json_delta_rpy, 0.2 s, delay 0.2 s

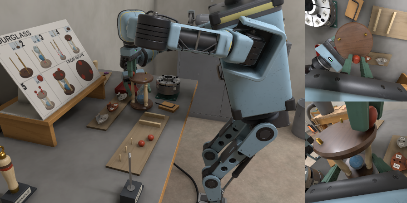R 457 105 72, -50 72 -48, 82 57 0, 88. L 485 126 175, 1 -1 -100, 19 98 -1, 24. Base. Camera 198 1089 559, 17 -87 -47, -98 -20 1

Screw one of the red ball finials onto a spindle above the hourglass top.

{"right": {"grip": 0.73}, "left": {"position": {"x": -0.4, "y": 0.4, "z": -0.2}, "rotation": {"roll": 0.3, "pitch": -0.2, "yaw": -23.8}, "grip": 0.12}}
